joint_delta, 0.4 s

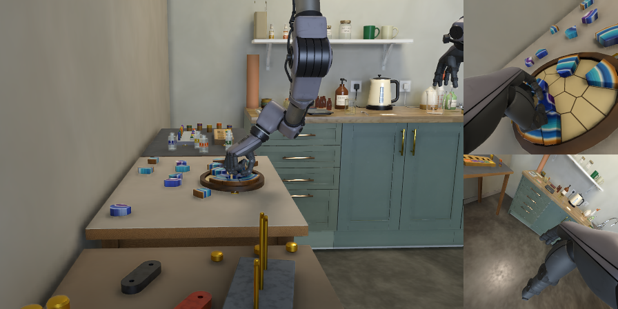R joints -32 43 136 16 -63 34, 344 -357 303, 0 0 -100, 100 0 0, 96, tips 15 -12 123, 26 105 124, 5 106 125, -16 106 122, -40 102 103. L joints -28 0 83 -41 -65 115, 171 378 24, 0 0 -100, 7 -100 0, 0, tips 15 -35 108, 22 -57 109, 5 -44 74, -11 -40 66, -27 -37 59. Torso joints 742. Base. Camera -1192 473 375, 98 -5 -20, -5 -100 0

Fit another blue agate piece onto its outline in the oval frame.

R500501500500500501500 L505497496506483521501t500500500i500499500m500500500r500500500l500500500 B500500500
